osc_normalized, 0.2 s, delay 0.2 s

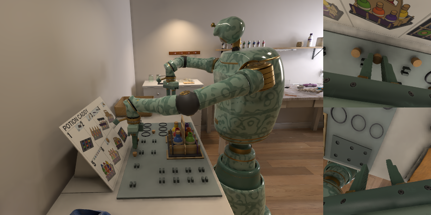R 399 -211 183, -1 0 -100, 57 -82 -1, 42. L 603 146 45, 1 0 -100, -1 -100 0, 19. Base. Camera 470 970 496, -1 -95 -30, -100 1 -3

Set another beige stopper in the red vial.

[0.000, 0.000, 0.000, 0.000, 0.000, 0.000, 0.24, -0.202, -0.027, 0.236, -0.011, 0.001, 0.000, 1.00, 0.000, 0.000, 0.000]
